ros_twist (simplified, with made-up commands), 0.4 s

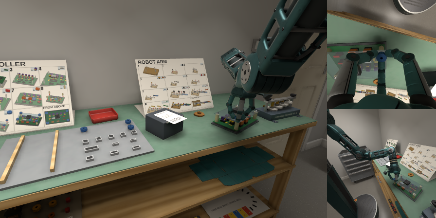R 457 -304 72, 1 0 -100, 33 95 0, 20, tips 0 -18 152, 16 9 152, -16 9 152. Base. Camera -7 290 365, 83 -43 -36, -45 -89 3

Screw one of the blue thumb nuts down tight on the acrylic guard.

twist: {linear: {x: 0.000, y: 0.001, z: 0.001}, angular: {x: 0.01, y: 0.01, z: -1.85}}
gripper: {position: 0.006}
thumb: {thumb_x: 0.000, thumb_y: 0.000, thumb_z: 0.000}
index: {index_x: 0.000, index_y: 0.000, index_z: 0.000}
middle: {middle_x: 0.000, middle_y: 0.000, middle_z: 0.000}
cmd_vel: {linear: {x: 0.000, y: 0.000}, angular: {z: 0.000}}
